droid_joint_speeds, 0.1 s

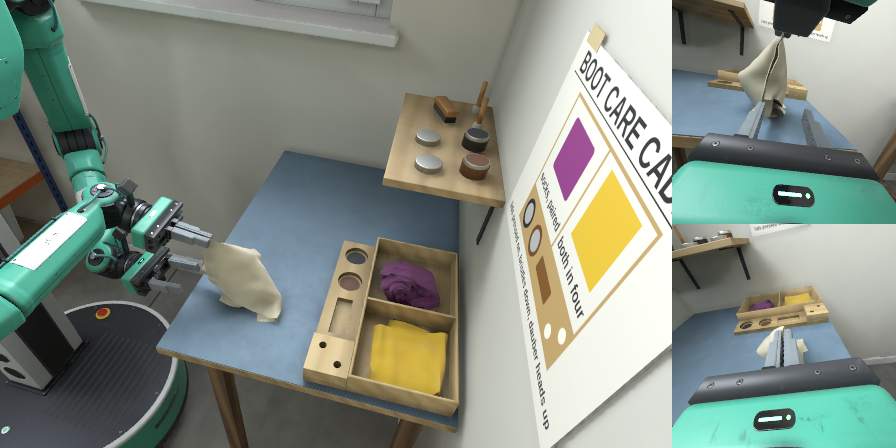R joints 37 13 -92 104 -43 -90 -90, 509 55 166, 98 3 -19, 4 -100 1, 3. L joints -11 10 -46 88 -118 -50 121, 452 39 50, 99 -6 15, -6 -100 0, 55. Torso joints 780. Base. Camera 860 -443 731, -13 74 -66, 97 24 7

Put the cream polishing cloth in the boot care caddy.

[0.00, 0.00, 0.00, 0.00, 0.00, 0.00, 0.00, 1.00, -0.04, 0.16, 0.03, 0.18, 0.07, 0.14, -0.04, 0.50, 0.000, 0.000, 0.000, 0.00]
